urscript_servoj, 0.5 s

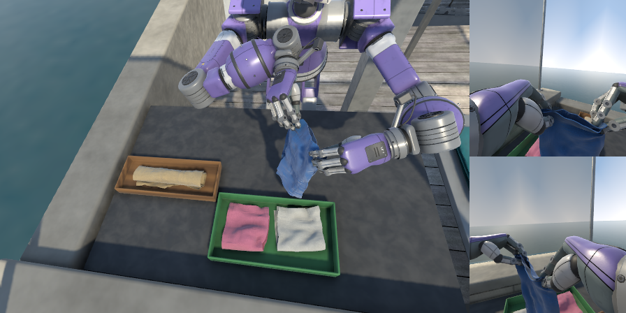R joints 109 26 -64 137 22 -115 116, 497 -11 1142, 60 40 -69, 77 -52 38, 0, tips 12 38 125, 21 49 125, 5 52 127, -12 47 122. L joints 96 30 -33 78 104 -71 2, 584 42 1140, -24 -70 -67, -71 60 -37, 0, tips 17 -47 121, 22 -59 126, 4 -57 124, -13 -53 122. Torso joints 394. Base. Camera 910 -54 1647, -51 -17 -85, -15 98 -11
servoj([1.9105, 0.4582, -1.1187, 2.3850, 0.3836, -1.9994, 2.0205]) # right
rq_move(255) # right
set_thumb([0.012, 0.038, 0.125]) # right
set_index([0.021, 0.049, 0.125]) # right
set_middle([0.005, 0.052, 0.127]) # right
set_ring([-0.012, 0.047, 0.122]) # right
servoj([1.6692, 0.5213, -0.5721, 1.3699, 1.8219, -1.2412, 0.0354]) # left
rq_move(255) # left
set_thumb([0.017, -0.047, 0.121]) # left
set_index([0.022, -0.059, 0.126]) # left
set_middle([0.004, -0.057, 0.124]) # left
set_ring([-0.013, -0.053, 0.122]) # left
set_torso([0.394])
set_base([0.000, 0.000, 0.0000])

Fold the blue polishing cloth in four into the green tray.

set_thumb([0.019, 0.069, 0.110]) # right
set_index([0.019, 0.030, 0.117]) # right
set_middle([0.005, 0.041, 0.121]) # right
servoj([1.7831, 0.3602, -0.5946, 1.0625, 1.8872, -1.3939, -0.1774]) # left
set_thumb([0.018, -0.064, 0.113]) # left
set_index([0.020, -0.042, 0.119]) # left
set_middle([0.004, -0.051, 0.122]) # left
